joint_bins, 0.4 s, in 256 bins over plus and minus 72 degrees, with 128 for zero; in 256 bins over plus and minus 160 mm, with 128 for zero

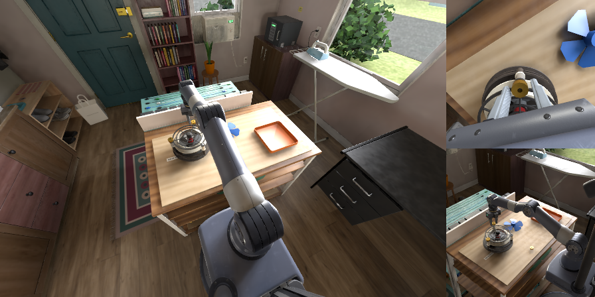R joints -3 76 19 0 86 15, 736 33 166, -1 1 -100, -21 -98 0, 39. Torso joints 578. Base. Head -22 52. Camera 12 126 796, 57 -23 -79, -37 -93 0

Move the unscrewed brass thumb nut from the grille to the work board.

128 129 127 128 129 128 72 128 128 128 128 128 128
